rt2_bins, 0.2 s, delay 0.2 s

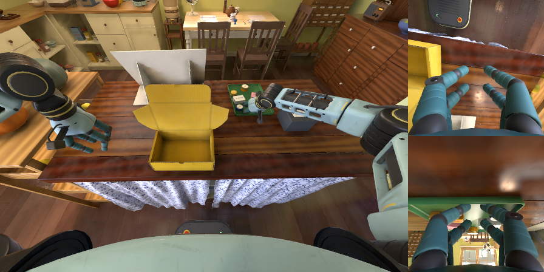R 665 -251 930, 58 1 -82, -3 100 -1, 15, tips 18 -16 131, 19 15 131, -19 16 131, -19 -16 131. L 364 330 1067, 0 2 -100, -16 99 2, 25, tips 19 21 131, 19 -21 131, -19 -21 131, -19 21 131. Base. Head -1 54. Camera 128 0 1425, 59 -1 -81, -1 -100 0

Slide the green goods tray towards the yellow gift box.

0 99 131 128 128 128 128 216 128 128 128 128 129 128 128 128 128 128 128 128 128 128 128 128 128 128 197 128 128 128 128 128 128 128 128 128 128 128 128 128 128 128 128 128
